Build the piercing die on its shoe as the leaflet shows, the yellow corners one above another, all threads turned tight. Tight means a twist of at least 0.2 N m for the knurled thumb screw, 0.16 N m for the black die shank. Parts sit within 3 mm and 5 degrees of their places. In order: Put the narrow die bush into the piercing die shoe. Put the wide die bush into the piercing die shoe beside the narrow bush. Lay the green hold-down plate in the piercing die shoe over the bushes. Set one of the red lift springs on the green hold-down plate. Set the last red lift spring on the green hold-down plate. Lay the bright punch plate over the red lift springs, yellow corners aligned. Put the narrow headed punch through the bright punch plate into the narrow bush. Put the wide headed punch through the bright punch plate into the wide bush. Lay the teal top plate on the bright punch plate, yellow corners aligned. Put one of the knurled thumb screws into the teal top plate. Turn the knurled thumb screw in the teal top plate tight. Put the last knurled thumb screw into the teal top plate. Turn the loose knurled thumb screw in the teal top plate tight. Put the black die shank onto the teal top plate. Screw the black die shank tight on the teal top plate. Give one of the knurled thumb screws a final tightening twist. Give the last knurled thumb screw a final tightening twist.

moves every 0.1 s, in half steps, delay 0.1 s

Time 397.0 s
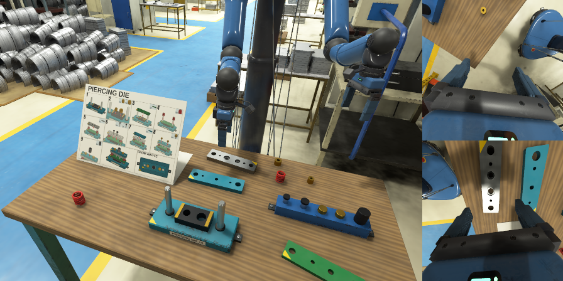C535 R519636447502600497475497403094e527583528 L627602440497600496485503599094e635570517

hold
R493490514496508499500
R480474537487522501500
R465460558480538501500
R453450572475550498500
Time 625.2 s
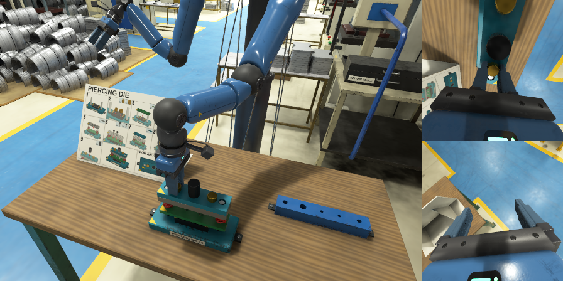C535 R374578540442569457440500580094e464593555 L481629373500600501462501408024e532573435

hold
hold
L499500497500504500513
hold
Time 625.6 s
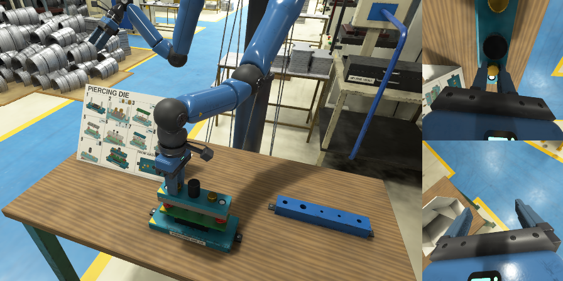C535 R374578540442569457440500580094e464593555 L481629373500600500457500410024e532573435

hold
hold
L500494500
L501468503
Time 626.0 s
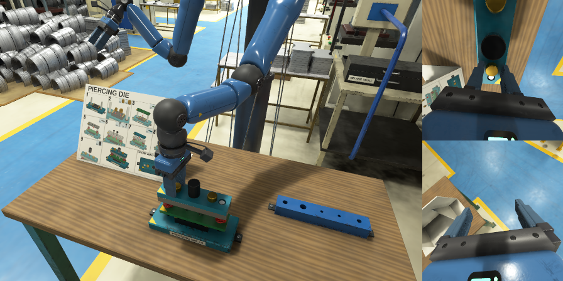C535 R374578539442569457440500580094e464593555 L481629373500600500456500410037e532573435

L504440501500498500500
L527434492498490499500
L557444481498482499503
L584476470500472500500
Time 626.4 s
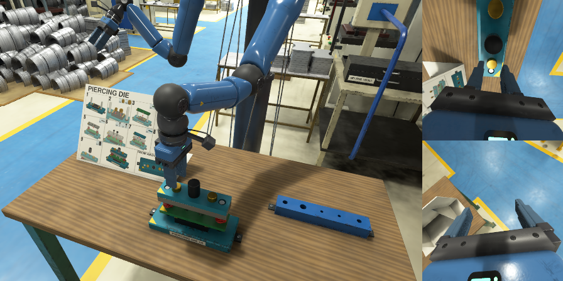C535 R374578540442569457440500580094e464593555 L485617372500600499461499408037e534574434

L597502464500468500500
L585512471501472498500
L558508479501480498500
L528504490500490500500
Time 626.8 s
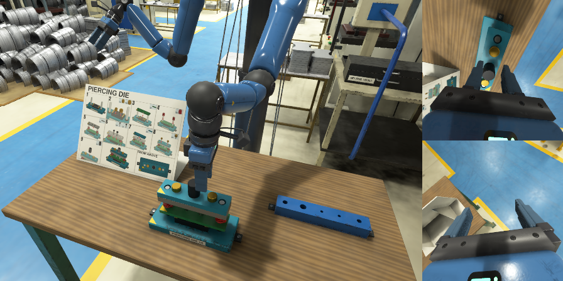C535 R374577539442569457440500580094e464593555 L504617365500600500481500402040e543577433

L508502498
hold
hold
hold
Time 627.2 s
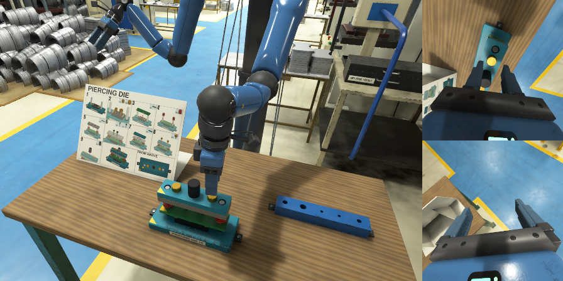C535 R374578540442569457440500580094e464593555 L506617365500600500484500401040e544577433

hold
hold
hold
L498498499
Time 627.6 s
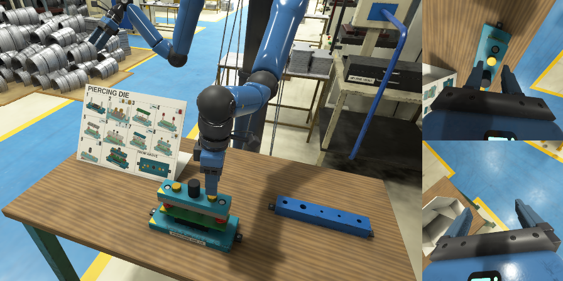C535 R374577539442569457440500580094e464593555 L506617364500600500484500401040e544577433

hold
hold
L500500500
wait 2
L499526502
